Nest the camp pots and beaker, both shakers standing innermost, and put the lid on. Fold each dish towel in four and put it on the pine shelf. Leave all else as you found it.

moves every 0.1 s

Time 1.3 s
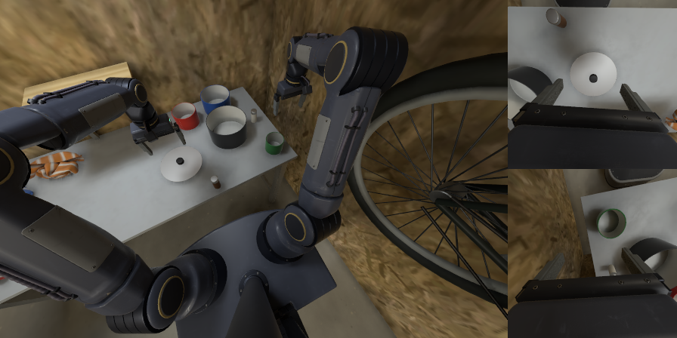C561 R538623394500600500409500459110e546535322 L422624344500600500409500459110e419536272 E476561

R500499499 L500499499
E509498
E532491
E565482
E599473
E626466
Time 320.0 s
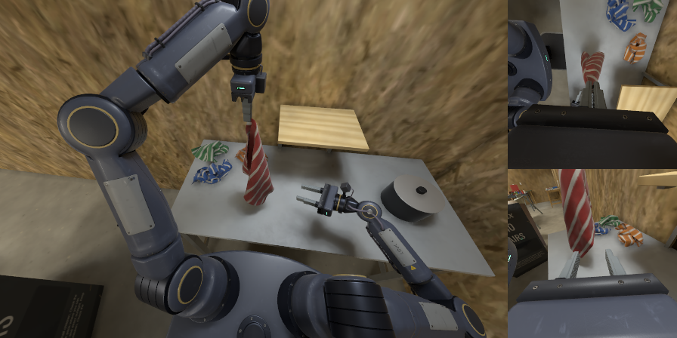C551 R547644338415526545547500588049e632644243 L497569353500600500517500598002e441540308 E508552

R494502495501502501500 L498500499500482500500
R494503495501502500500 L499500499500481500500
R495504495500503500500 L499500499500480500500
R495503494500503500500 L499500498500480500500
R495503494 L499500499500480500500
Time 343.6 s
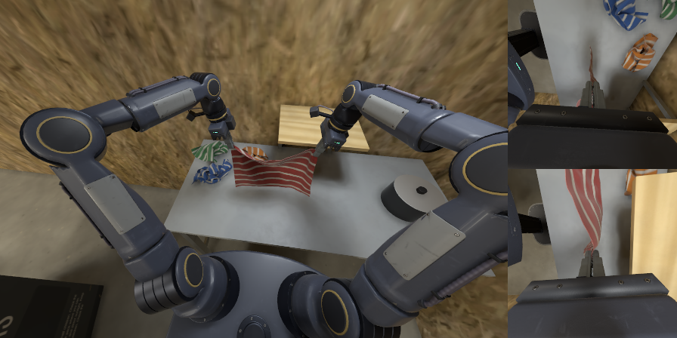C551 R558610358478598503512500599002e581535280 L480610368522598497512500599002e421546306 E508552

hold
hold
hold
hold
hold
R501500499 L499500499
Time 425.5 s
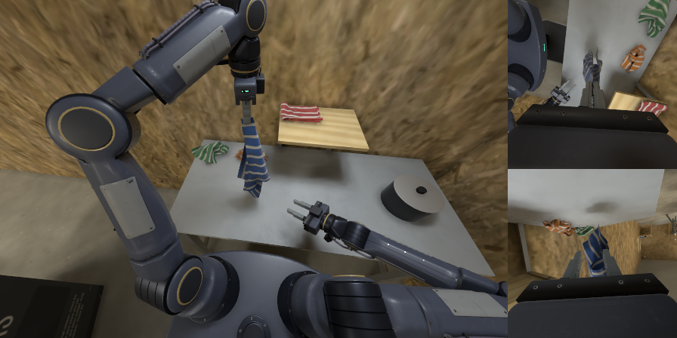C551 R539653328427534559437500423039e640608246 L497570353500600500495501600002e441538305 E508552

hold
hold
hold
hold
hold
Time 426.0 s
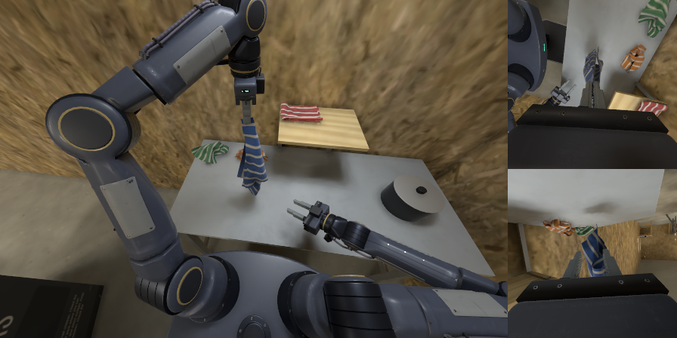C551 R539653328427534559437500423039e640608246 L497570353500600500495501600002e441538305 E508552

hold
hold
hold
hold
hold
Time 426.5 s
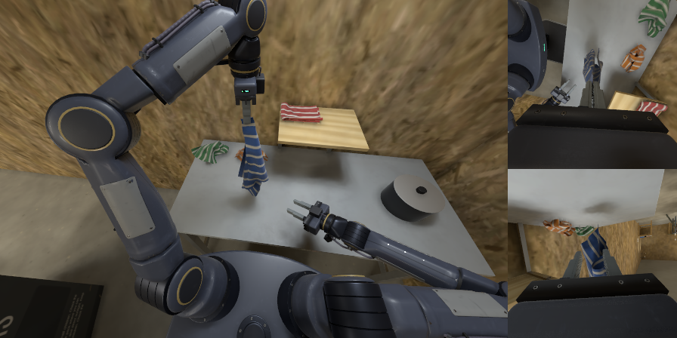C551 R539653328427534559437500423039e640608246 L497570353500600500495500600002e441538305 E508552

hold
hold
hold
hold
hold
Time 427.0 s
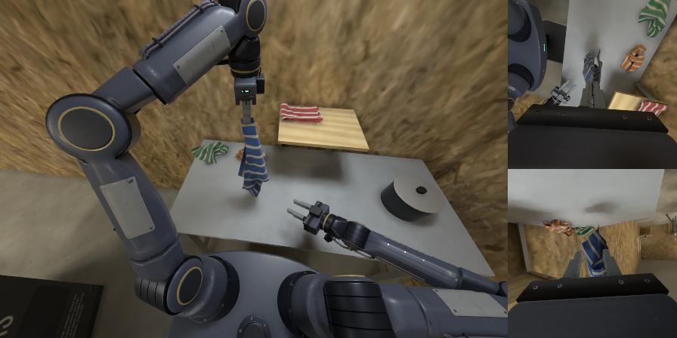C551 R539653328427534559437500423039e640608246 L497570353500600500495500600002e441538305 E508552

hold
hold
hold
hold
hold
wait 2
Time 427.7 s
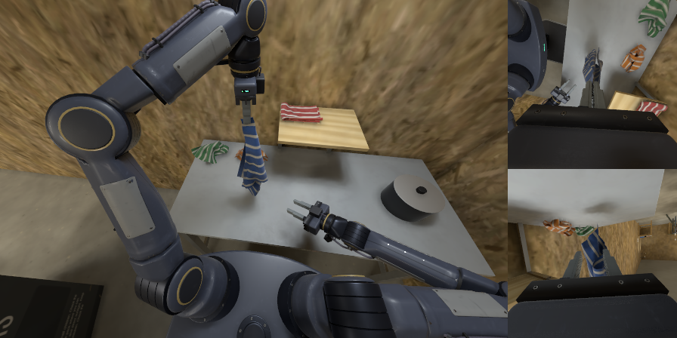C551 R539653328427534559437500423039e640608246 L497570353500600500495500600002e441538305 E508552

hold
hold
hold
hold
hold
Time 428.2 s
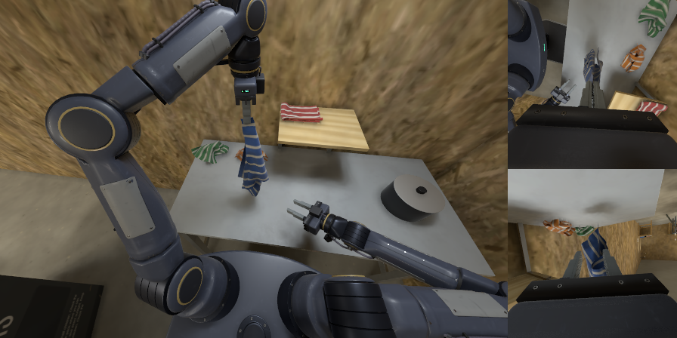C551 R539653328427534559437500423039e640608246 L497570353500600500495501600002e441538305 E508552

hold
hold
hold
L499500499500498500500
L499500499500495500500
L499499500500490500500
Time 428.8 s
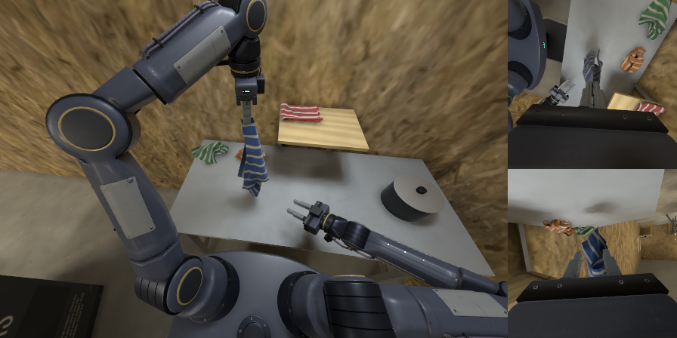C551 R539653328427534559437500423039e640608246 L497570353500600499491501600002e441538305 E508552

L498499500501486500500
L498499499501483500500
L498499499500482500500
L499499500500480500500
L499499500500480500500
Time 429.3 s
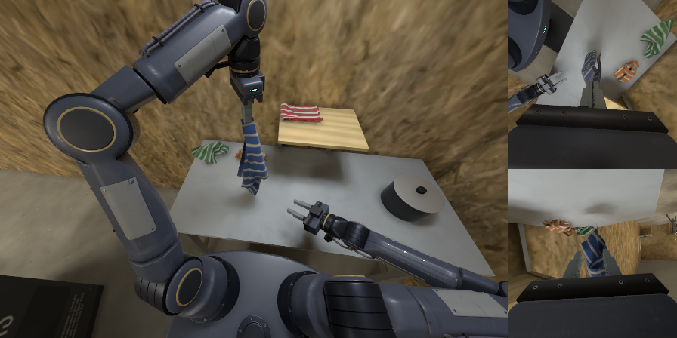C551 R539653328427534559437500423039e640608246 L496570354500600500460500592002e442537304 E508552

L498499500500480500500
L498499499500480500500
L498500499500481500500
L498500499500481500500
L498500500500480500500
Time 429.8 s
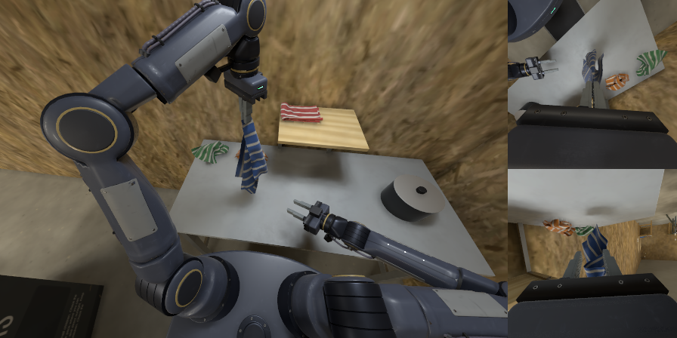C551 R539653328427534559437500423039e640608246 L496570354500600500431500573002e443536302 E508552

L499499500501480499500
L499499500501480500500
L498499500500480500500
L498500500500480500500
L498500500500481500500
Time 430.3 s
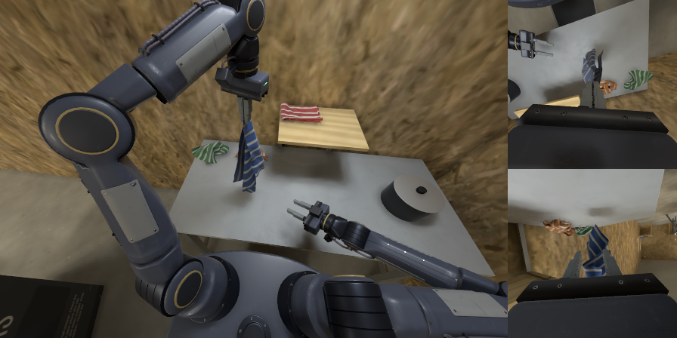C551 R539653328427534559437500423039e640608246 L496570355500600500410500544002e444536301 E508552

L498499499500481500500
L498499499500481499500
L498499500500480500500
L498499500500480500500
L499499500500480500500
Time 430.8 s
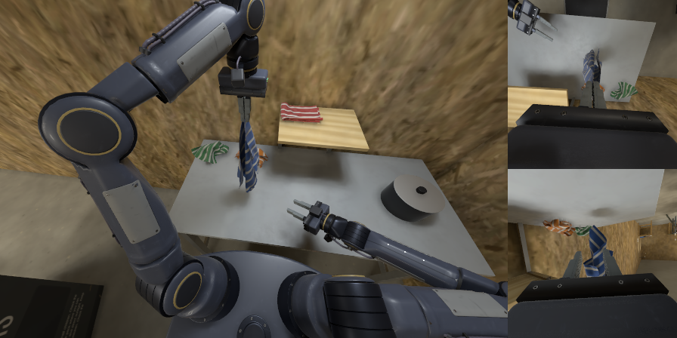C551 R539653328427534559437500423039e640608246 L495570355500600500401500511002e445535300 E508552

L499499499501481500500
L498499500501481500500
L498500500500480500500e499501501
L498500500500480499500
L498500500500481500500
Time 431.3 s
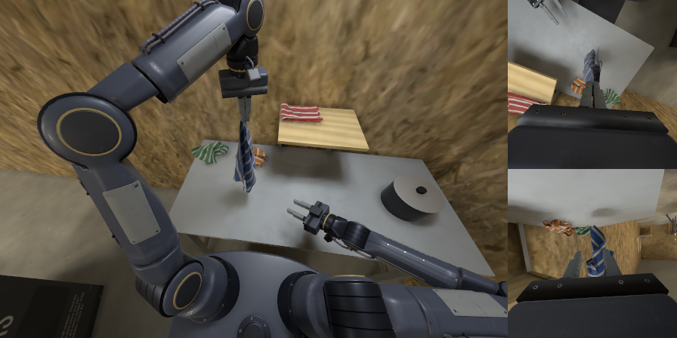C551 R539653328427534559437500423039e640608246 L495570356500600500403500476002e445535300 E508552

L498499500500481500500
L499499499500480500500
L499499500500480500500
L498499499500481500500
L498499500500482500500
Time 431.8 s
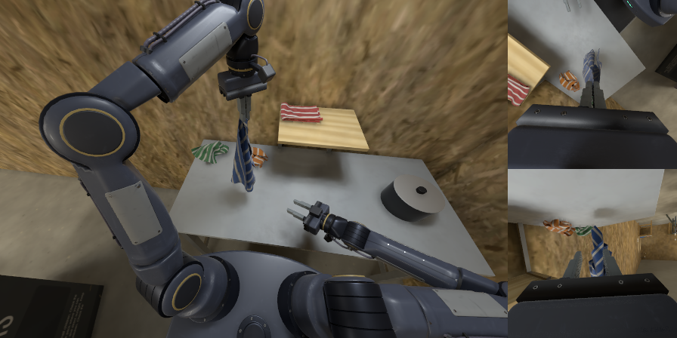C551 R539653328427534559437500423039e640608246 L495570356499600500415500448002e446534299 E508552

L498499500501483500500
L499499500501487500500
L499500499500492500500
hold
hold
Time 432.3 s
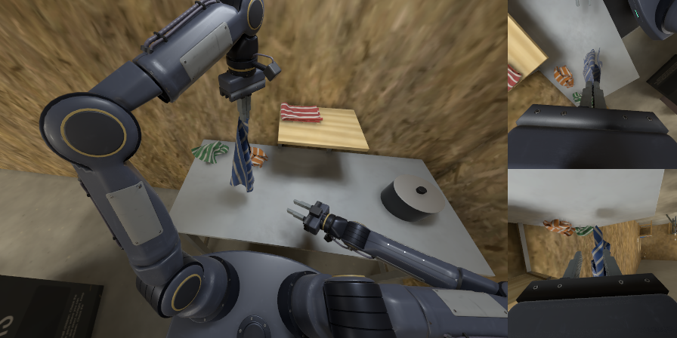C551 R539653328427534559437500423039e640608246 L495570356499600500427500432002e447534299 E508552

L498499499
hold
hold
hold
hold
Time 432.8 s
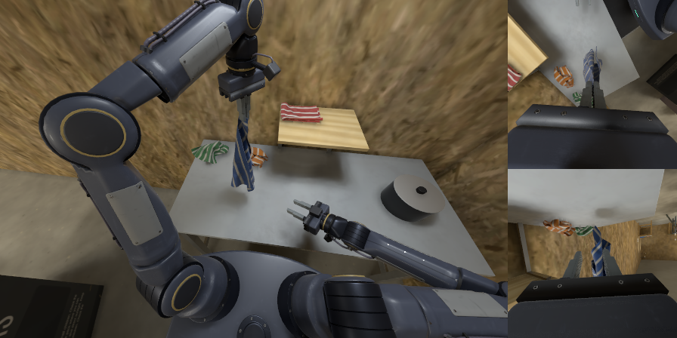C551 R539653328427534559437500423039e640608246 L495570356499600500426500432002e446534299 E508552

hold
hold
L499499498500499500500
hold
hold
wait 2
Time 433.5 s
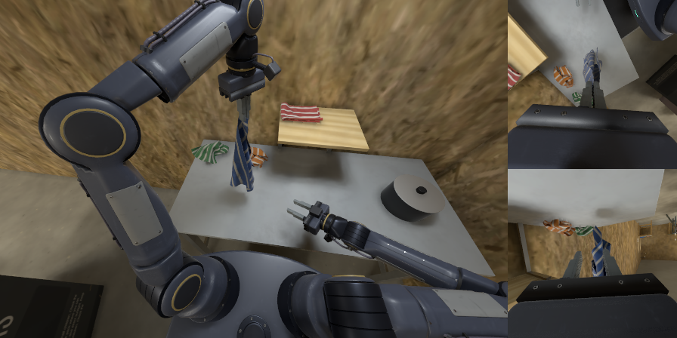C551 R539653328427534559437500423039e640608246 L495570356499600500427499432002e447534298 E508552

hold
hold
hold
hold
hold
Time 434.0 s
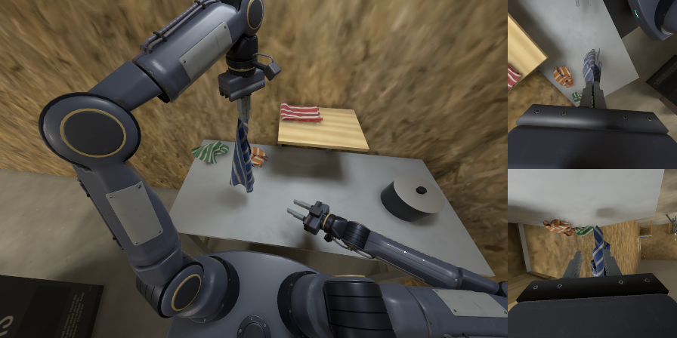C551 R539653328427534559437500423039e640608246 L495570356499600500427499432002e447534298 E508552

hold
hold
hold
hold
hold
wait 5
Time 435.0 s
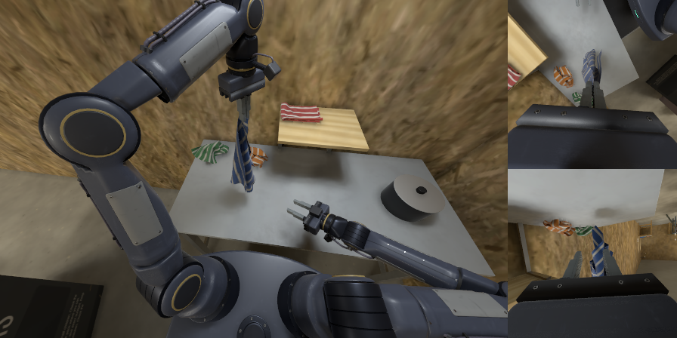C551 R539653328427534559437500423039e640608246 L495570356499600500427499432002e447534298 E508552

R498499499
R495498500500501501500
R489497501501501502497
R479494504501503502500e496551506
R469491507502505503500e489571515
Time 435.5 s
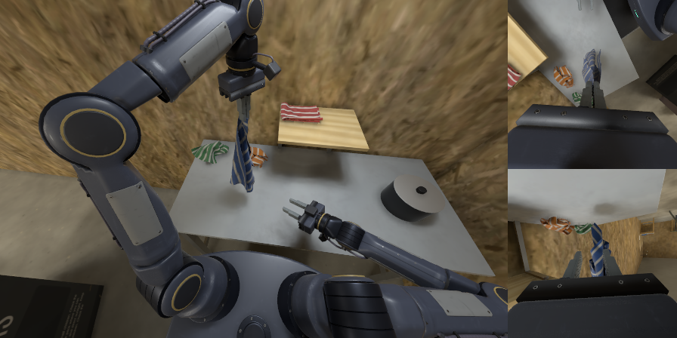C551 R533651329428532562435499424039e639619247 L495570356499600500427499432002e447534299 E508552

R462487509502506504500e478585525
R459487510502506505500e468581535
R456486509502507505495e463568547
R457487509502507505493e462547554
R460487508502507505500e462532555
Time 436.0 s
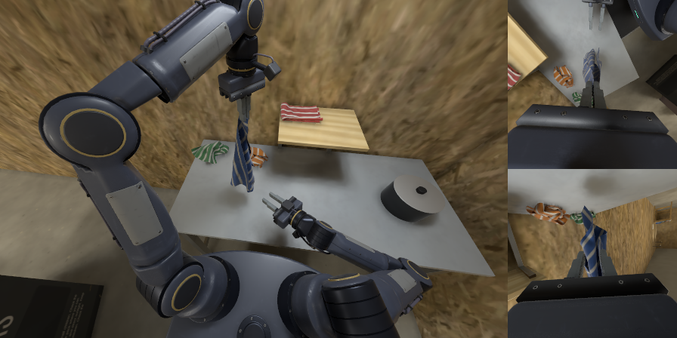C551 R512645334433523571427496432029e624655266 L495570356499600500427499432002e447534298 E508552

R464489508502506504500e463523552
R473491505502504503500e471513539
R483495502502503502500e482506524
R492497500e491502511 L500499499
Re497500504
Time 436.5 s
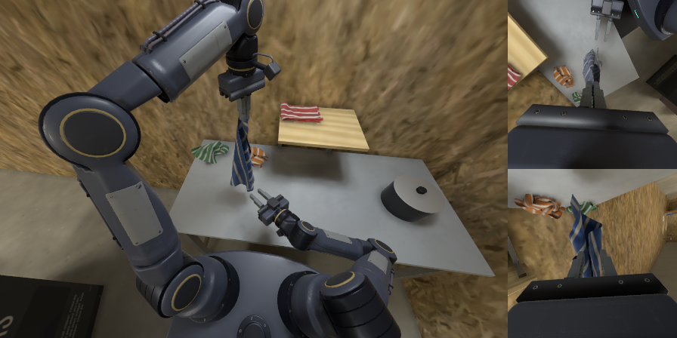C551 R502642336437519575423494437029e611661284 L495570356499600500427499432002e447534298 E508552

hold
hold
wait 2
R500500500
hold
hold
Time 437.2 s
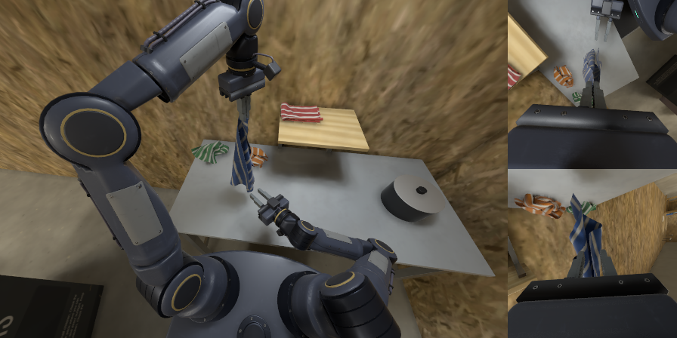C551 R502642336437519575423494436029e611661284 L495570356499600500427499432002e447534298 E508552

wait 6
R498500501500500500497
R495501504500500500494e500494510
R492503508e500488517
R489504511500499500493e499484521
R488504512e497484522
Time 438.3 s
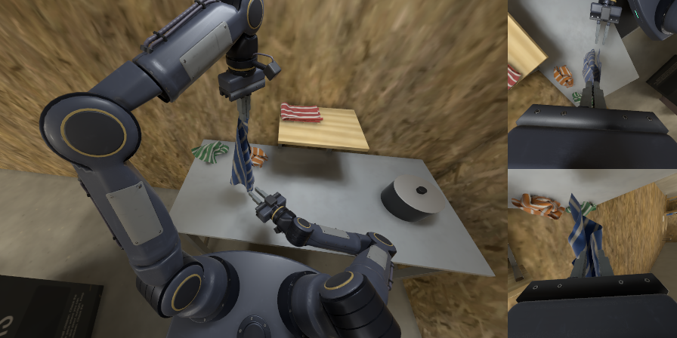C551 R500643340436519575423494436022e611657289 L495570356499600500427499432002e447534298 E508552

R489503511e496483522
R490503510e496482521
R490502510500500499494e496482520
R492501508e496485516
R495500504500500500500e498489511
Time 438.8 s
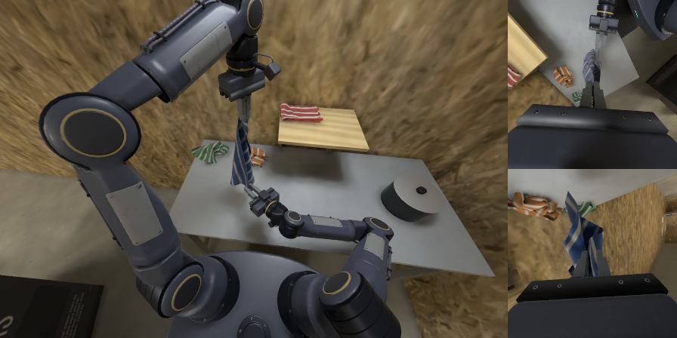C551 R494645345436519574424494436016e608649300 L495570356499600500427499432002e447534298 E508552

R499501501e501494504
hold
R500499499
R499499499500500500494
hold
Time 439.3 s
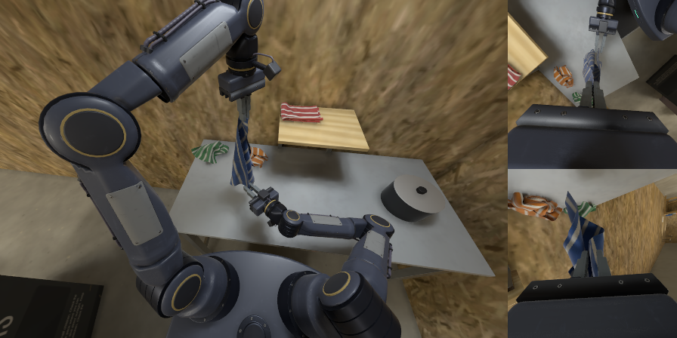C551 R494645346436519575424494436016e608647301 L495570356499600500427499432002e447534298 E508552

hold
hold
R500500499500500500497
hold
R500499499500500500495
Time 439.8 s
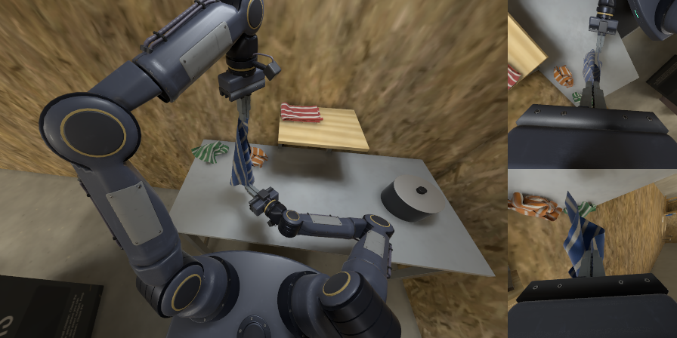C551 R494645346436519575423494436003e608647301 L495570356499600500427499432002e447534298 E508552

hold
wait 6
R500500499500500500510
R500500498500500500512
R501499497
R501499497501500500522 L500500498501500499500
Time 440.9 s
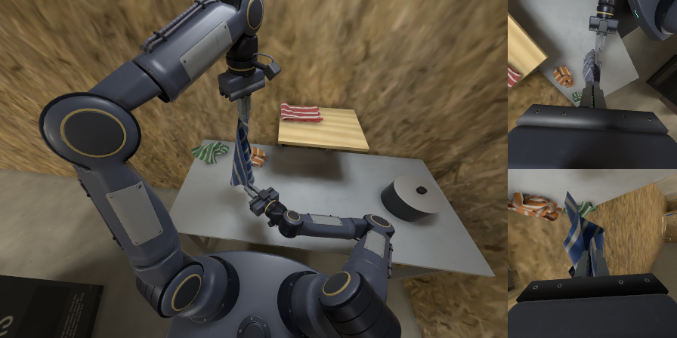C551 R495645345436519574424494436019e609647301 L495570356499600500427500432002e447534298 E508552

R503499495
R504498493500501500503
R508497489
R512496485
R515495481e515498484 L500499498500502500500
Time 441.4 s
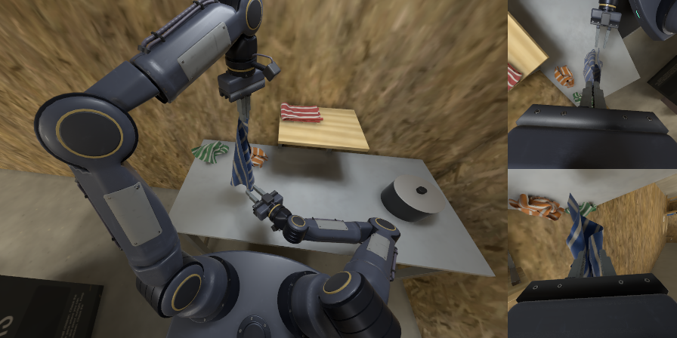C551 R499644340437519575423494437027e612647298 L495570356500600501427501432002e446534298 E508552

R516494480e516498482 L500499498500505500500
R516496481501499499500e519495480 L500499498500509500500
R516498484501497499500e522490476 L500500497500514500500
R518500489501495500500 L500500497500517500500
R521503492501492500500 L500500497500519500500
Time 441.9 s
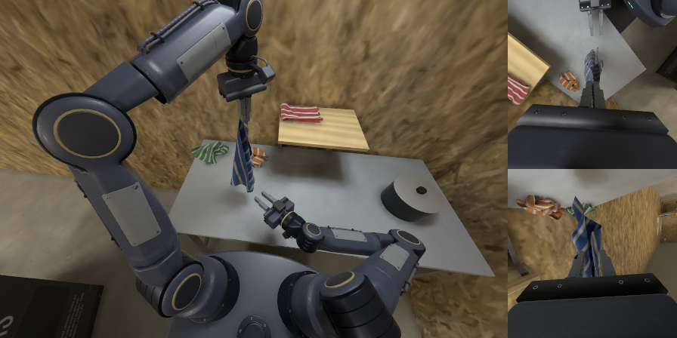C551 R508643333433518572426495433027e622643286 L495571355500600501414501449002e446534298 E508552

R522506495501490499500 L500500497500520500500
R523508497501489499500 L500500497500521500500
R523508498501489500500 L500500497500521500500
R523508498502489500500 L500500496500520500500
R522507497502488499500 L500500496500520500500
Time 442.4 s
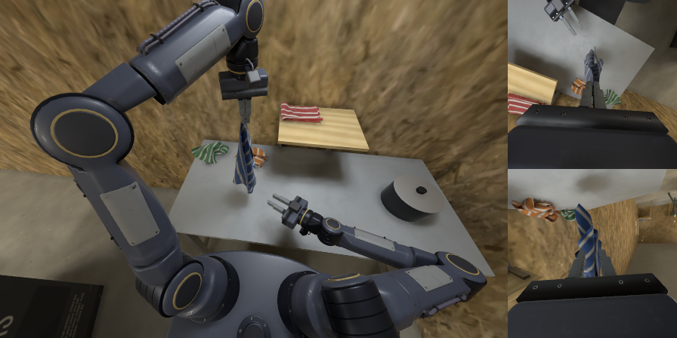C551 R519647332421517559440498420027e635629266 L495571354500600500401500483002e444534298 E508552

R522507497502488499500 L500499497500520500500
R522507498501488499500 L500500497500521500500
R519507499501489500500 L500500497500520500500
R515505503501488500500 L499500497501519500500
R512504506501487500500 L499500496501520500500
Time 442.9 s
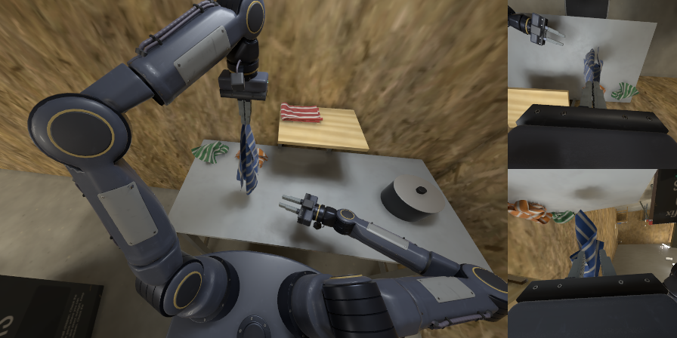C551 R530650333411517541458500409027e638622257 L496571353500600501402500519002e443534299 E508552

R509502509501486500500e499487520 L499500497500520500500
R506502509500486500500e497489525 L500499497500520500500
R506501510500486500500e496491526 L500500497500520500500
R506501510500486500500e495496525 L500500496500520500500
R507501510500486500500e494496526 L500500496500520500500
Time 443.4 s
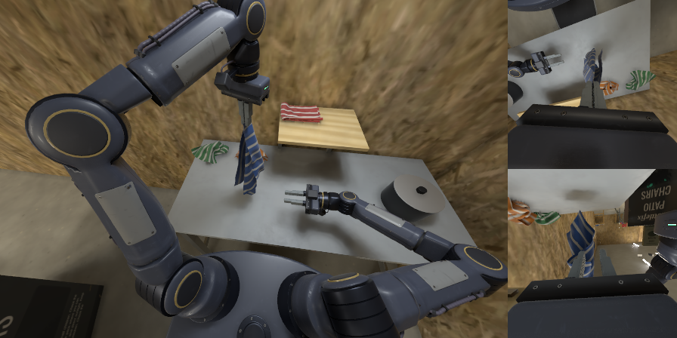C551 R534651338403517518482500402027e637616268 L496571352501600500415500552002e442535299 E508552

R506501510500486500500e493499526 L499500497500520500500
R506501510500486499500 L499500497500520500500
R506501510500486500500 L499500497500520500500
R507501510500487500500 L500500496500520500500e497503505
R506502509500488500500 L500500496500521500500
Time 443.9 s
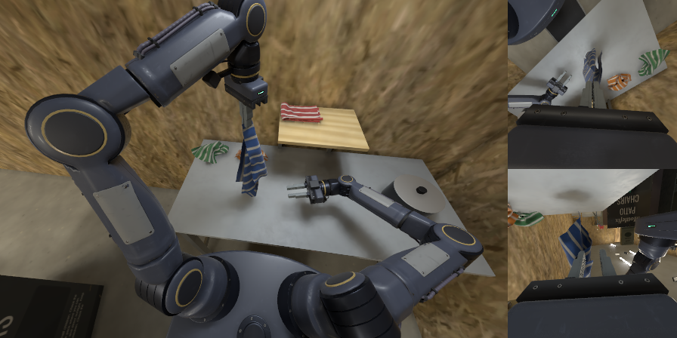C551 R538652343402517495506500400027e632616281 L497572351500600500438500579002e441535300 E508552

R504501506500491500500 L500500496501520500500
R502500503500494500500 L501500495501520500500
L500500495500520500500
R500500500 L500501495500520500500
L500501495500520500500
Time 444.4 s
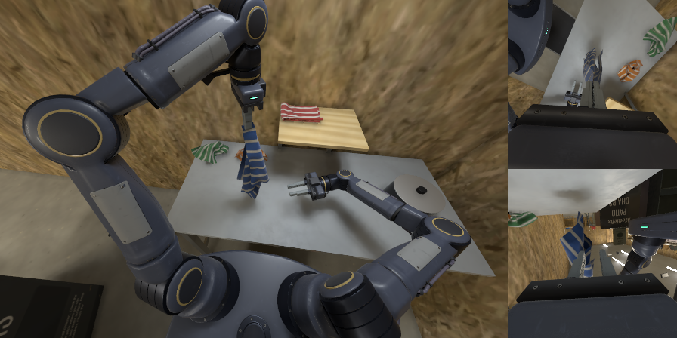C551 R539653345402517487513500401027e630617286 L497572349500600500469500595002e440536300 E508552

L501501495500518500500
R499499499 L500500496500512500500
L499500498500505500500
hold
hold
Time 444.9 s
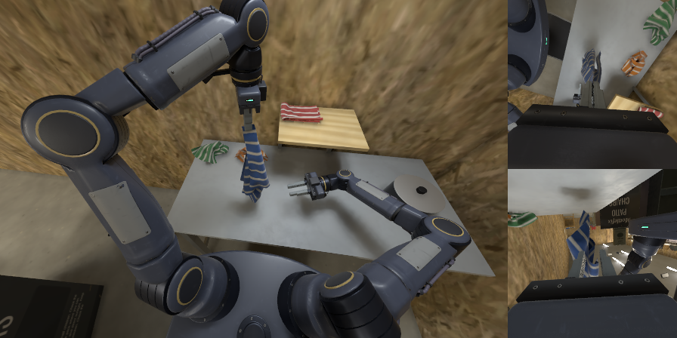C551 R539653345402517487513500401027e630617286 L497572348500600500484500599002e439536300 E508552

L500500497500508500500
L500501495500516500500
L500501494500520500500
L500501495501520500500
L501500495501520500500
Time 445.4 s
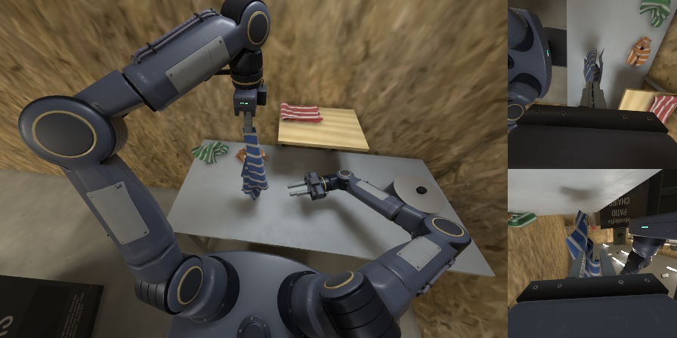C551 R539653345402517487513500401027e630617286 L498573347500600500508500600002e438536300 E508552

L501501494500520500500
L500501494500520500500
L500501495500520500500
L500500495500520500500
L501501494500520500500
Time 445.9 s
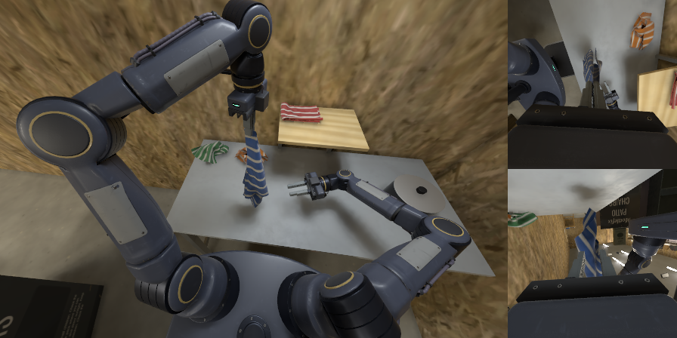C551 R539653345402517487513500401027e630617286 L499574344500600500546499589002e437537300 E508552

L501501494500520500500e497504505
L501501495500520500500
L500501495500520500500
L500501495500520500500
L500501494500520500500
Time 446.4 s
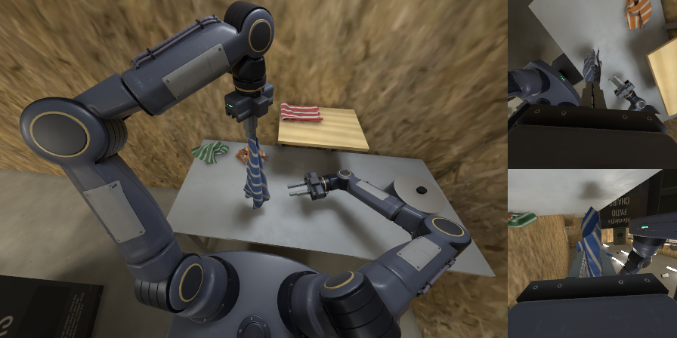C551 R539653345402517487513500401027e630617286 L500574342500600500574500567002e436538302 E508552

L501501495500520500500
L501501495500520500500
L500501495500520500500
L500500495500520500500
L499500495500520500500
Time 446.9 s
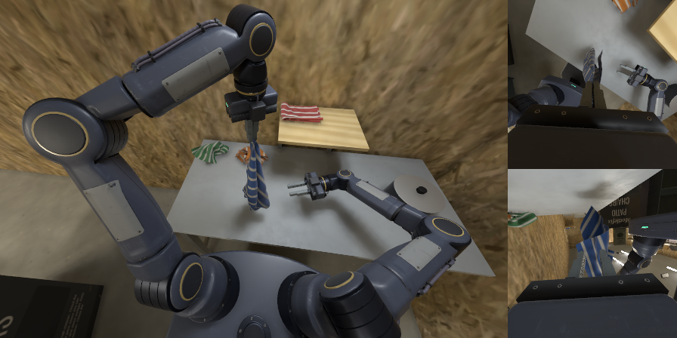C551 R539653345402517487513500401027e630617286 L500575340500600500593500537002e435539303 E508552

L499500496500519500500
L499500496500520500500
L499500497500520500500
L499500497500520500500
L499500497500520500500e496505506
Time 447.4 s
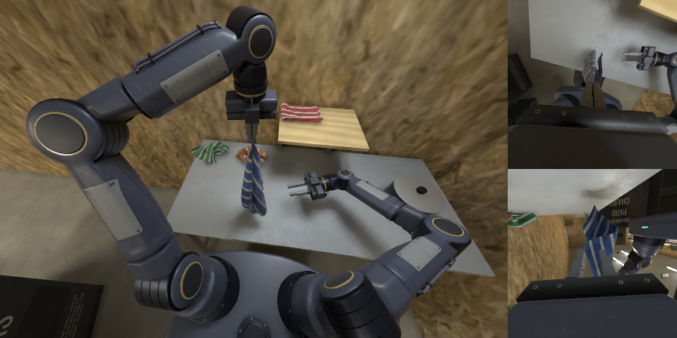C551 R539653345402517487513500401027e630617286 L500575339500600500600500502002e434540304 E508552

L499500496500520499500
L498500497500519500500
L499500496500520500500
L499500496501520500500
L499500496500520500500
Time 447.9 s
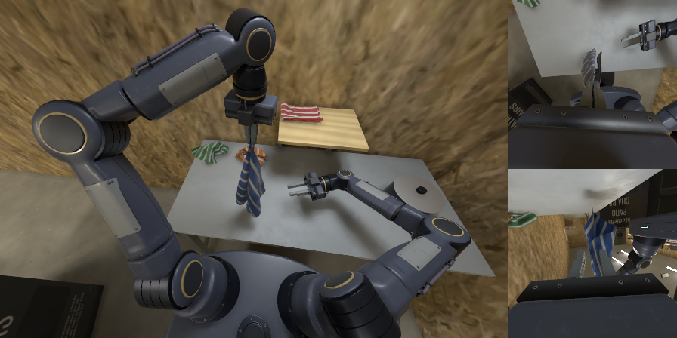C551 R539653345402517487513500401027e630617286 L500576338500600501595500468002e432541306 E508552

L498500497500520500500
L499500497500520500500
L499500497500520500500
L499500496500520500500
L498500497500520500500
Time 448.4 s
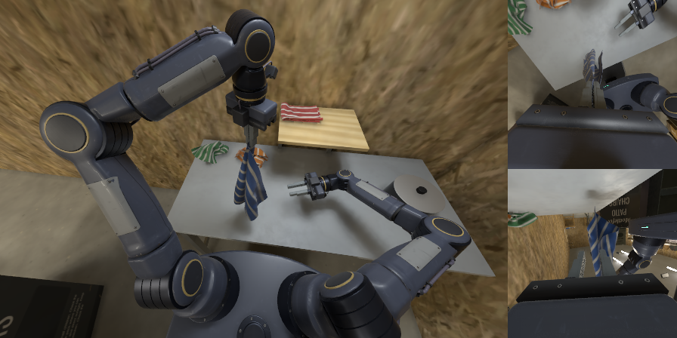C551 R539653345402517487513500401027e630617286 L500576336500600500577500436002e431543308 E508552

L498500497500520500500e498507508
L499500497500520500500
L499501496500519500500
L499500496500518500500
L499500497500517500500
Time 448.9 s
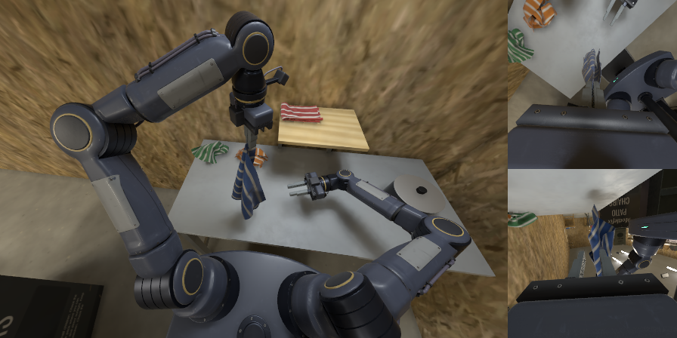C551 R539653345402517487513500401027e630617286 L500577335500600500554500416002e430546311 E508552

L499500498500513500500
L499500498500508500500e500505506
L499499498500504500500
hold
hold
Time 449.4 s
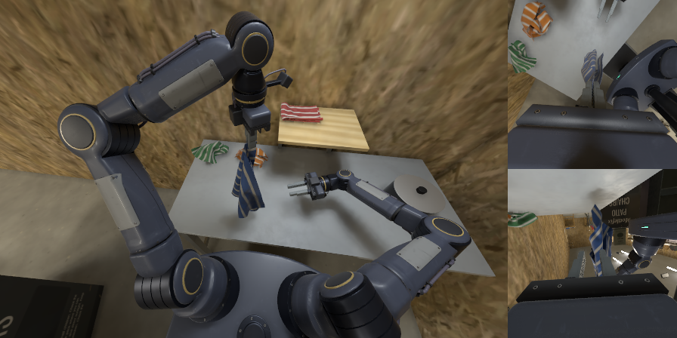C551 R539653345402517487513500401027e630617286 L500577335500600500542500409002e430547313 E508552

hold
hold
hold
hold
hold
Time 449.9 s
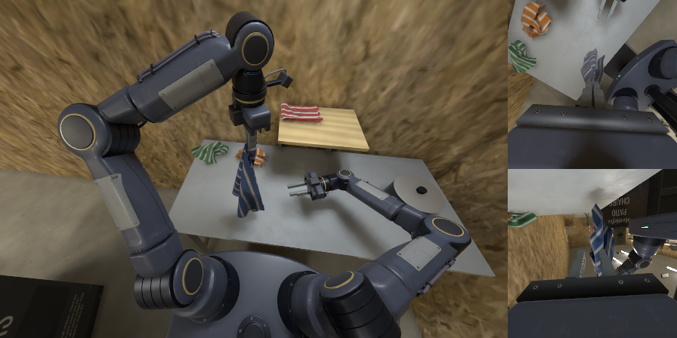C551 R539653345402517487513500401027e630617286 L500577335500600500542500409002e430547313 E508552

hold
hold
hold
hold
hold
